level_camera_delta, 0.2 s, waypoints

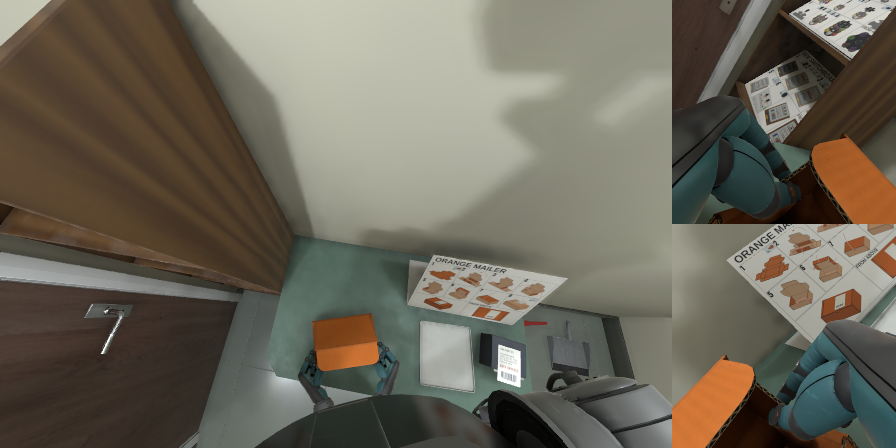R 137 876 -111, -44 36 82, 88 -1 48, 0, tips 15 41 124, 17 54 125, 7 44 63, -10 42 56. L -67 877 -132, 21 36 91, 97 0 -23, 0, tips 16 -40 124, 17 -53 125, 6 -45 62, -10 -43 55. Base. Head -12 69. Camera 1809, 0 93 36, 100 0 0

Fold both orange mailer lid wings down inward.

R503516497502498503500t503530485i505474487m500501499r500501500 L497517495502502498500t503471486i506527486m500500500r500501500
